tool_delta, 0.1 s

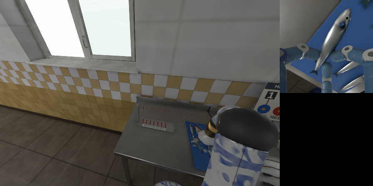R 400 642 332, -6 100 2, 100 6 -6, 18, tips 0 -20 132, 12 9 131, -13 9 131. Base. Camera 1578, 0 54 84, 100 0 0

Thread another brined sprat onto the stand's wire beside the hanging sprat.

R517490476522507482485t500505497i499493497m501495498
